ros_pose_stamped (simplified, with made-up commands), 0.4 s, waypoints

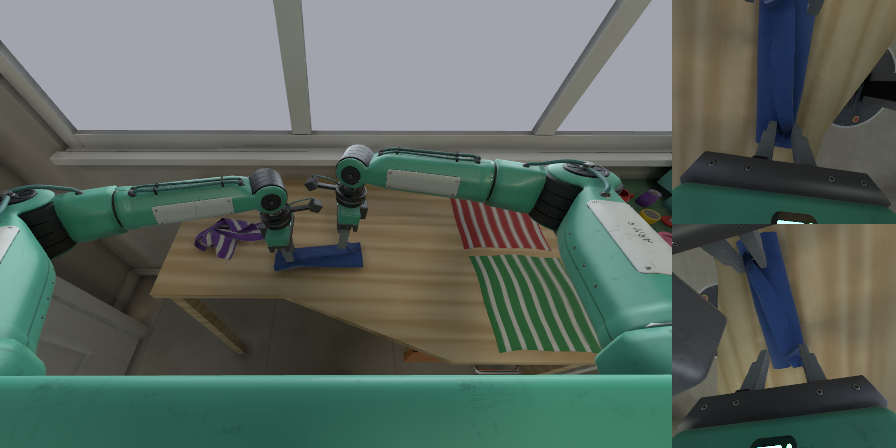R 532 -16 824, -16 12 -98, 99 0 -17, 44. L 502 120 795, -10 -10 -99, -99 -1 10, 23. Base. Head 0 52. Camera 131 0 1395, 61 0 -79, 0 -100 0
right_pose: {position: {x: 0.5324, y: -0.0163, z: 0.8244}, orientation: {x: -0.708, y: -0.699, z: 0.015, w: 0.102}}
right_gripper: {position: 0.0444}
left_pose: {position: {x: 0.5016, y: 0.1199, z: 0.7951}, orientation: {x: 0.710, y: -0.701, z: -0.003, w: 0.070}}
left_gripper: {position: 0.0226}
base: {forward: 0.0000, left: 0.0000, turn_left: 0.000}
head: {pan: -0.002, tilt: 0.907}

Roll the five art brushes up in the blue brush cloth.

right_pose: {position: {x: 0.5325, y: -0.0163, z: 0.8244}, orientation: {x: -0.708, y: -0.699, z: 0.015, w: 0.102}}
left_pose: {position: {x: 0.4981, y: 0.1198, z: 0.7946}, orientation: {x: 0.710, y: -0.702, z: 0.011, w: 0.057}}
left_gripper: {position: 0.0137}
base: {forward: 0.0000, left: -0.0001, turn_left: 0.000}
